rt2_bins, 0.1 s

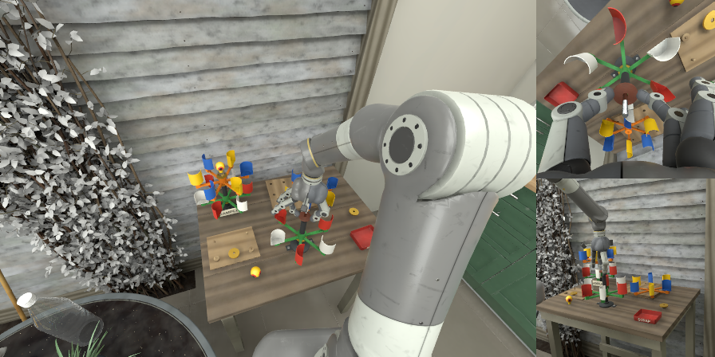R 520 1 203, 0 0 -100, 41 91 0, 37, tips 0 -31 175, 30 109 169, 0 28 177, -30 108 169. Base. Camera 23 153 841, 74 -3 -68, -4 -100 0

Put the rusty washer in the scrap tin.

0 128 128 138 128 128 128 218 128 128 128 128 126 129 128 128 128 128 126 129 128 128 128
